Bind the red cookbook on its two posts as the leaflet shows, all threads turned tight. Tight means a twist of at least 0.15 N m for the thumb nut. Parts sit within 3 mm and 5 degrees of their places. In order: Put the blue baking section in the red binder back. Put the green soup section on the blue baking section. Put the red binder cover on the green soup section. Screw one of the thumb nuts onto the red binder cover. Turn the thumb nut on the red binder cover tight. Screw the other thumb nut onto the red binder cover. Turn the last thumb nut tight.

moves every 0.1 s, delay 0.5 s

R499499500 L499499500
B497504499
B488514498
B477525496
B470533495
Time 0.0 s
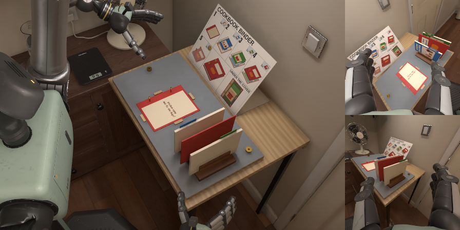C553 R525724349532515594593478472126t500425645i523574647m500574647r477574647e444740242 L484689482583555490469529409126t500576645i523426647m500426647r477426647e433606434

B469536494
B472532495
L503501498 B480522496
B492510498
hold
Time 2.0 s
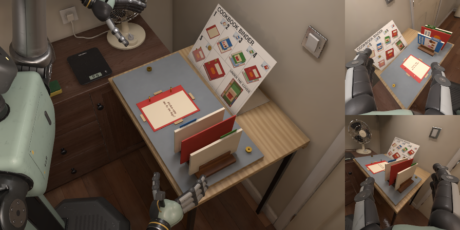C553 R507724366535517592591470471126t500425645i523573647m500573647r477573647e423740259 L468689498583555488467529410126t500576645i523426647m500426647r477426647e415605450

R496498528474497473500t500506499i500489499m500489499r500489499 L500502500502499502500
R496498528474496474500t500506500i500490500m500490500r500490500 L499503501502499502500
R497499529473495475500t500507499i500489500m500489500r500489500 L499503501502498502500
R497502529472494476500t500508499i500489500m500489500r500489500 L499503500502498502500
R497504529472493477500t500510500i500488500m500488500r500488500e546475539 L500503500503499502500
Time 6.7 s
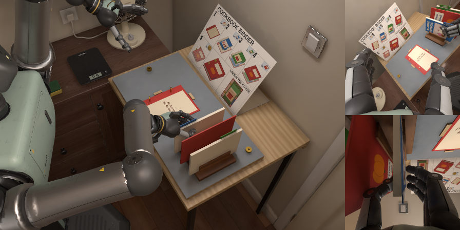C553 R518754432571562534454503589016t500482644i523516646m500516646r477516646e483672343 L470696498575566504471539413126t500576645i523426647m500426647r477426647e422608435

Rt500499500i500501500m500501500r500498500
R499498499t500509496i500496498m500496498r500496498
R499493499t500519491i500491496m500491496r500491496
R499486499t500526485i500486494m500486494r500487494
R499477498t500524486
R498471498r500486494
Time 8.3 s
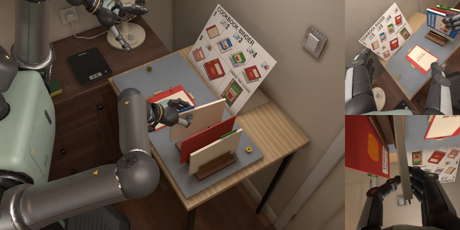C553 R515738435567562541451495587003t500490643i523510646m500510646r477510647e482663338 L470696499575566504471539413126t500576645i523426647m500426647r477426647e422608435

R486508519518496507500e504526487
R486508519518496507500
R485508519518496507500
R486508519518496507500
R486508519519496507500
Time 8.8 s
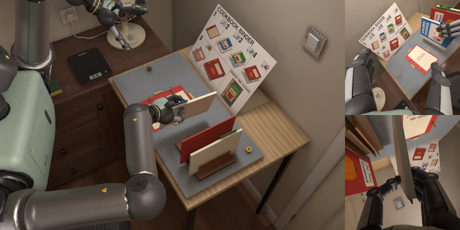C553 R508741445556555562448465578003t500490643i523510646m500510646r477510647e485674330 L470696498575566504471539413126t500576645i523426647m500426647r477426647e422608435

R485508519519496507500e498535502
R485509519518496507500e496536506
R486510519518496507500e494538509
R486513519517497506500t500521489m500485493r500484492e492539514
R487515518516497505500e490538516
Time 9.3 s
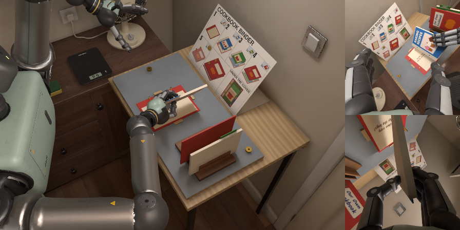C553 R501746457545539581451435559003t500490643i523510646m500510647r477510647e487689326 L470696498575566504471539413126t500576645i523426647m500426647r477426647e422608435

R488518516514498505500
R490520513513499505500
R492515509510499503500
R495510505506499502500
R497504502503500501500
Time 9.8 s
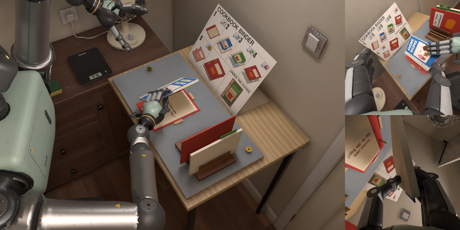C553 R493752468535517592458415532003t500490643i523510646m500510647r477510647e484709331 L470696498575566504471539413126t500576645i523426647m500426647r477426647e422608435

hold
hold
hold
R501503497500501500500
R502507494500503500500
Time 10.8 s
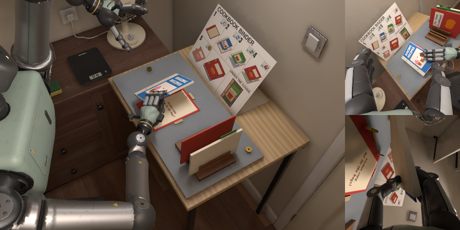C553 R490762474534503594464408516003t500490643i523510646m500510647r477510647e477727338 L470696498575566504471539413126t500576645i523426647m500426647r477426647e422608435

Rt500520490i500485493m500484492r500483491
hold
R499499498
R500501497
R501504497
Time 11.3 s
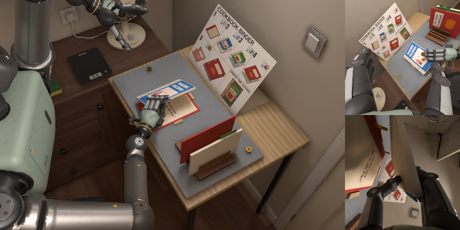C553 R491765472538505593465408519003t500490643i523510646m500510647r477510647e476729338 L470696498575566504471539413126t500576645i523426647m500426647r477426647e422608435

R501506496
R501509495501501503500
R502511493501502507500
R502512493500504510500
R502513494499505511500
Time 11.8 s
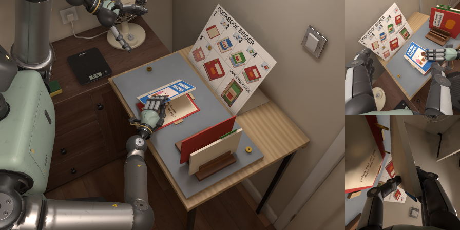C553 R491766471538505592465408519003t500490643i523510646m500510647r477510647e476729338 L470696498575566504471539413126t500576645i523426647m500426647r477426647e422608435

R501511495498504510500
R500508496498503508500
hold
R499500498499501501500
Ri500486494m500486493r500486493
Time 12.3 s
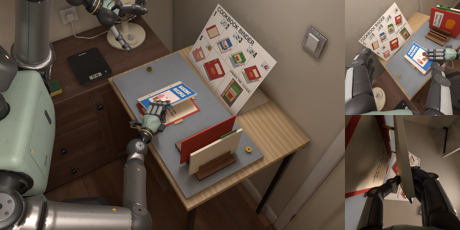C553 R493772469541509591476405520003t500489644i523510646m500510646r477509646e475732336 L470696498575566504471539413126t500576645i523426647m500426647r477426647e422608435

hold
hold
R500500499498501502500
R500501500495501504500
R500501500491502507500e508486501
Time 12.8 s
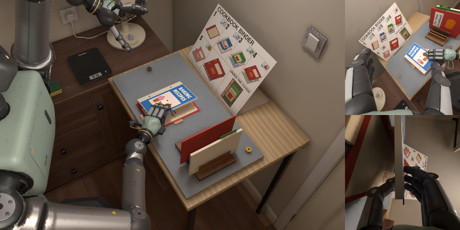C553 R493776468543516589487404523003t500488644i523510646m500509646r477509646e474734334 L470696498575566504471539413126t500576645i523426647m500426647r477426647e422608435

R500501501488503510500
R500501502487503511500
R500502501488503510500t500524487i500488495m500488495r500488495
R499505500492502506500
R498507499
R498508498
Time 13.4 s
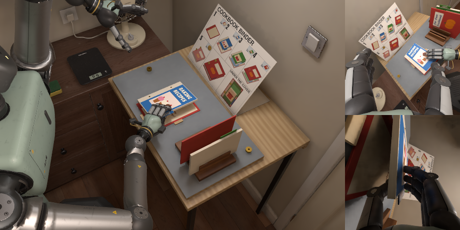C553 R494777468543527586495406532003t500488645i523509646m500509645r477508645e475731334 L470696498575566504471539413126t500576645i523426647m500426647r477426647e422608435

R497507498499501500500
hold
hold
hold
R499500501495500500500t500514494i500494498m500494498r500495498e502494507
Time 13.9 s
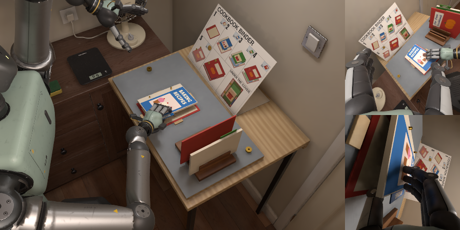C553 R494780468541544580507411545004t500486645i523509645m500508645r477507645e477728335 L470696498575566504471539413126t500576645i523426647m500426647r477426647e422608435

R499500501491501501500t500499500i500499500m500499500r500499500e503491510
R502498498491502502500i500501500m500501500r500501500
R505498493492501501500
R507498486t500502499i500501500m500502500r500502500
R509498481498501500500t500501499i500501500
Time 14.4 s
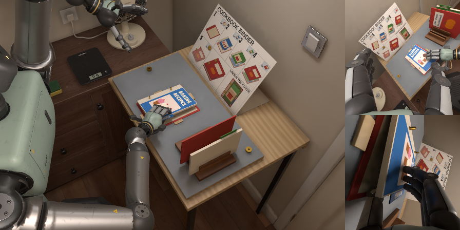C553 R493782468542544579508411546004t500486646i523509645m500508645r477507645e476729336 L470696498575566504471539413126t500576645i523426647m500426647r477426647e422608435

R510498479t500498499i500504500m500505500r500505500
R507496481t500497498i500506500m500506500r500507500
R502491484i500505501m500506501r500507501e504493485
R496486485t500499498e505491485
R489480485t500500499e504491485
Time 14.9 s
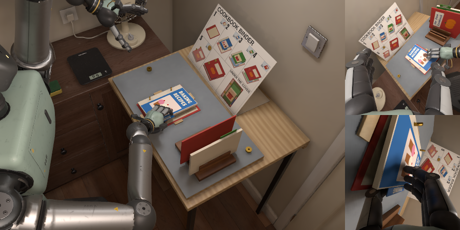C553 R495782465542554573510418556011t500482647i523512646m500511645r477509645e478726337 L470696499575566504471539413126t500576645i523426647m500426647r477426647e422608435

R486476486t500501500e503492486
R488480489e502494490
R492487493r500501501e502496494
R495493496
hold
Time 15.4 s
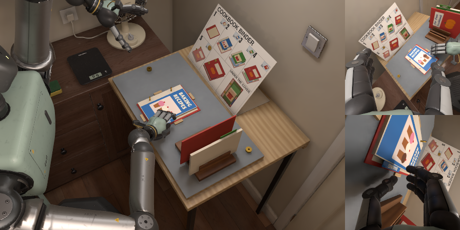C553 R497778455542555572510418556019t500480644i523517646m500516646r477516646e480723327 L470696498575566504471539413126t500576645i523426647m500426647r477426647e422608435

hold
hold
hold
hold
R498492496498498498500t500496500i500504500m500505500r500504499
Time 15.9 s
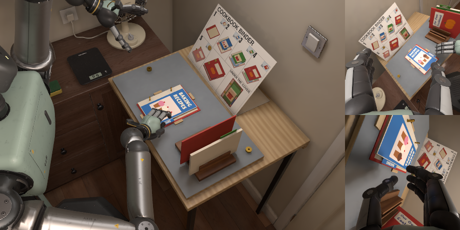C553 R492770451542555572510418556018t500481645i523517647m500517646r477518647e481720322 L470696498575566504471539413126t500576645i523426647m500426647r477426647e422608435

R497484492495497495500t500493500i500508500m500508500r500507499
R496475487492496492500t500490500i500510500m500511500r500510500
R494470483489495489500i500508500e509473500
R494466482488494488500e509467504
R494465482487494488500e508466509
R494466482487494489500e506465511
R495467482487494489500e506463511
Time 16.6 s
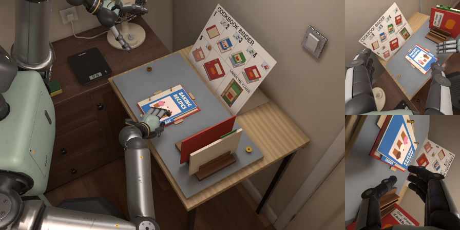C553 R492766449543556571504421561027t500477645i523522647m500522646r477522646e482718322 L470696498575566504471539413126t500576645i523426647m500426647r477426647e422608435

R500470479487494488500e503463506
R505474475488494488500e502466496
R512481471488495489500
R519486466488495489500
R525491464489495490500
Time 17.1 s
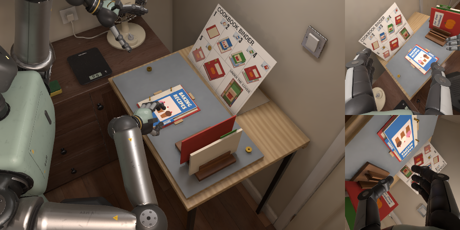C553 R489748440548561563480437575040t500470645i523528647m500528646r477528647e486701324 L470696498575566504471539413126t500576645i523426647m500426647r477426647e422608435

R529495461490495490500
R531497460489495490500
R531498460489495490500e489498458
R530497462490495490500e488500459
R526497465491495491500e488503463
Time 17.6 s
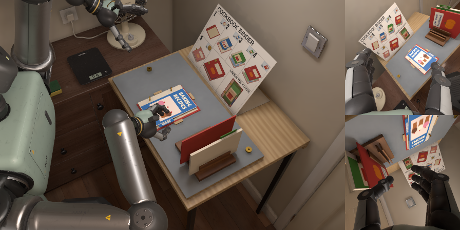C553 R496737425555563555460462583040t500470645i523528647m500528646r477528647e486685319 L470696498575566504471539413126t500576645i523426647m500426647r477426647e422608434

R519498474494496493500e490502472
R512499484496498496500
R506498493
hold
hold
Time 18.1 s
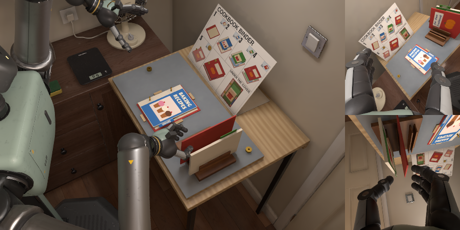C553 R513736403561562548447487584040t500470645i523528647m500528646r477528647e482684297 L470695498575566504471539413126t500576645i523426647m500426647r477426647e422608435

R498500500
hold
hold
hold
hold
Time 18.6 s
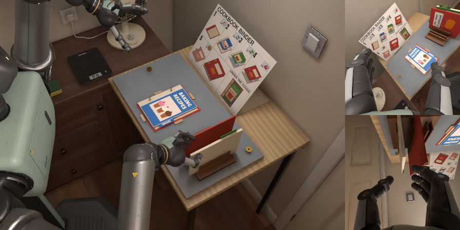C553 R518736397563562547444494583040t500470645i523528647m500528646r477528647e478684289 L470696498575566504471539413126t500576645i523426647m500426647r477426647e422608435

hold
R499499501
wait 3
R502504502t500503500i500497500m500497500r500496500
R505509505t500504500i500495500m500496500r500495500
R509516508t500504500m500496500r500495500
R513521511t500504500i500495500m500496500r500495500
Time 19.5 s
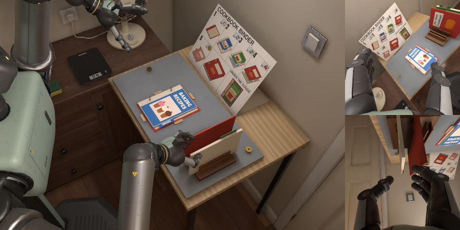C553 R518736398563562547444494583040t500470645i523528647m500528646r477528647e479684289 L470696498575566504471539413126t500576645i523426647m500426647r477426647e422608435

R514522512501499500500t500504500i500495500m500496500r500495500
R513519511t500504500i500495500m500496500r500495500
R511515508t500504500i500495500m500496500r500495500
R510512508500500500500t500504500i500495500m500496500r500495500
R509512508t500504500i500495500m500496500r500495500
R508511507t500504500i500495500m500496500r500495500
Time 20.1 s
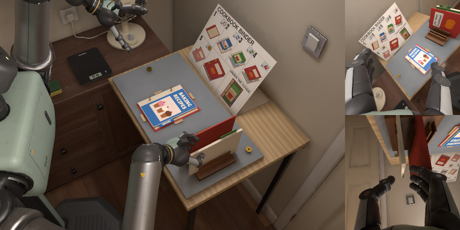C553 R522743401563562547444494583032t500474645i523523647m500524646r477523647e480690292 L470696498575566504471539413126t500576645i523426647m500426647r477426647e422608435

R506507505t500504500i500495500m500496500r500495500
R504504503t500504500i500495500m500496500r500495500
Rt500504500i500495500m500496500r500495500
Rt500504501i500495500m500496501r500495500
Rt500504501i500495500m500496501r500494500
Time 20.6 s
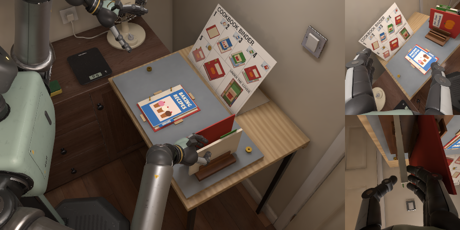C553 R529752407563562547444494582021t500480645i523516647m500519646r477515647e481696296 L470696498575566504471539413126t500576645i523426647m500426647r477426647e422608435

Rt500499500i500497500m500495500r500499500
Ri500500499m500494499
Rm500494500r500500499
Rt500506498i500496498m500498499r500496498
Rt500517493i500490497m500494497r500490496
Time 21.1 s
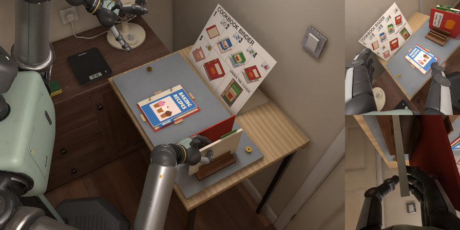C553 R532754408563562548444494582011t500484645i523509647m500513646r477509647e482698297 L470696498575566504471539413126t500576645i523426647m500426647r477426647e422608435

R499498500t500526488i500486495m500490494r500486494e501496501
R499493500t500527485i500485493m500487493r500485493
R499486499t500526486
R498477499i500485493
R499469499m500488494
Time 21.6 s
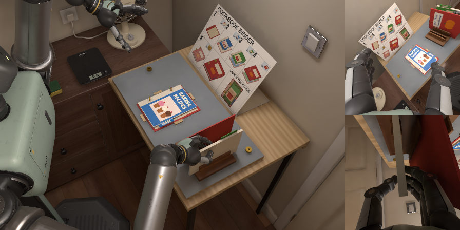C553 R532754408563562548444494582006t500483645i523508646m500507647r477508647e482698297 L470696498575566504471539413126t500576645i523426647m500426647r477426647e422608435

R499462500
R498456500e502473504
R498452500e500469504
R499450500
R499448500
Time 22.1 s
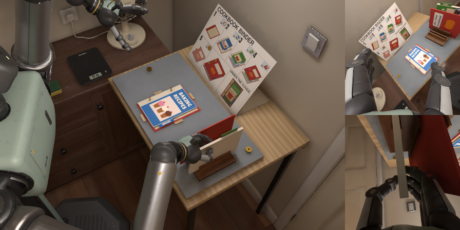C553 R532749408563562548444493582003t500486644i523507646m500507646r477507647e482694298 L470696498575566504471539413126t500576645i523426647m500426647r477426647e422608435

R498450500
R495457505502500501500
R491468511505500503500
R485481520509501504500
R480494527511501505500e504503511
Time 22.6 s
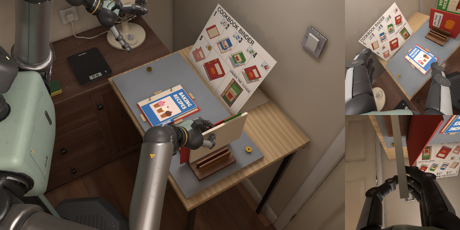C553 R532726408563562548444494582003t500486644i523507646m500507646r477507647e482680299 L470696498575566504471539413126t500576645i523426647m500426647r477426647e422608435

R478506531513500507500t500525487r500484492e505512509
R478515532515499507500
R477524533516498507500
R477528533516497506500
R477532533516497506500
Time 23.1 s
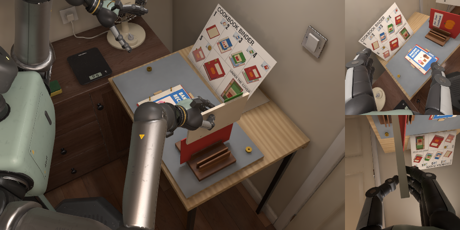C553 R528706413560561552445485582003t500486644i523507646m500507646r477507647e482671303 L470696498575566504471539413126t500576645i523426647m500426647r477426647e422608435

R477533533517497507500
R477533534517497507500e496552507
R477534535517496506500e493552508
R477534534517496506500e490551511
R477534533517497506500e487551515
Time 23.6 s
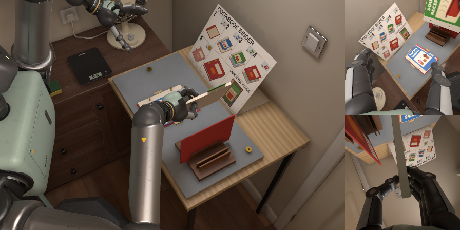C553 R516716432551552568447457573003t500486645i523507646m500507646r477507647e485685308 L470696498575566504471539413126t500576645i523426647m500426647r477426647e422608435

R477533533517497506500e484550519
R478534533517497506500e482547522
R480533529516497506500i500484492
R482530525515498505500
R485527520514499504500
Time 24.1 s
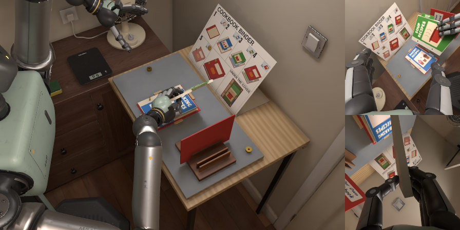C553 R504734452541536584451430553003t500486644i523507646m500507646r477507647e483712314 L470696498575566504471539413126t500576645i523426647m500426647r477426647e422608435

R489523516513499504500
R492516510509499503500
R495509505506499502500
R497503502
hold
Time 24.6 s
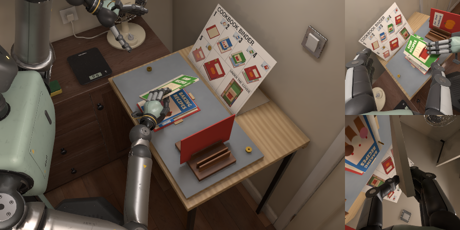C553 R494752470534514593460413528003t500486644i523507646m500507646r477507647e473736325 L470696499575566504471539413126t500576645i523426647m500426647r477426647e422608435

hold
hold
hold
R499499498501500500500t500524488r500482491
hold
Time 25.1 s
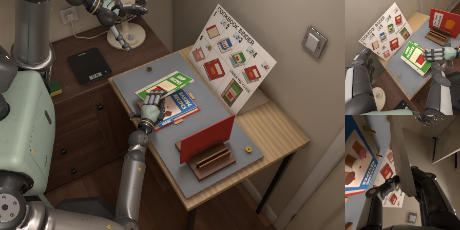C553 R490760475532503595464408515003t500486644i523507646m500507646r477507647e466746331 L470696498575566504471539413126t500576645i523426647m500426647r477426647e422608435

hold
hold
R500502496499502500500
R502506493497503501500
R502507492496503501500
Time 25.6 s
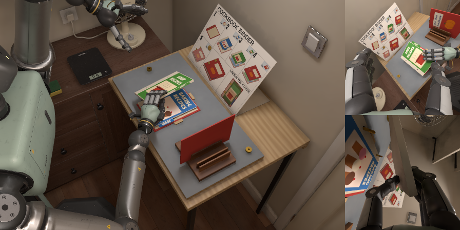C553 R490760475532502595464408514003t500486644i523507646m500507646r477507647e466746331 L470696498575566504471539413126t500576645i523426647m500426647r477426647e422608435

R502506493496503501500e503497497
R500503495
R499500498
hold
hold
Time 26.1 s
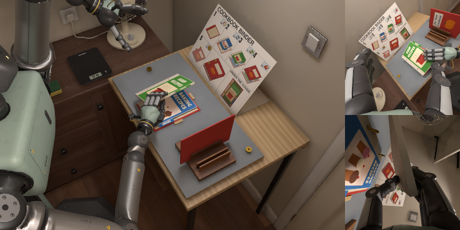C553 R491762474534505594465408517003t500486644i523507646m500507646r477507647e465746330 L470696499575566504471539413126t500576645i523426647m500426647r477426647e422608435

R499500498
R500501498
R500503497t500523488i500483491
R500504497
R501506496501501501500
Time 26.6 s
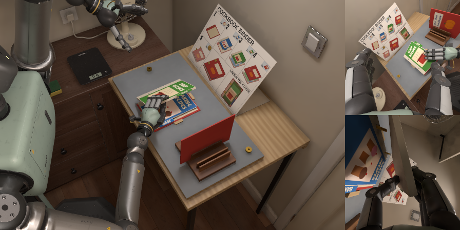C553 R491764472536509593467408522003t500486644i523507646m500507646r477507647e466746329 L470696498575566504471539413126t500576645i523426647m500426647r477426647e422608435

R501507495501501502500
R501509494501502505500
R502511494501503508500
R502512494499504510500
R501511495497504510500
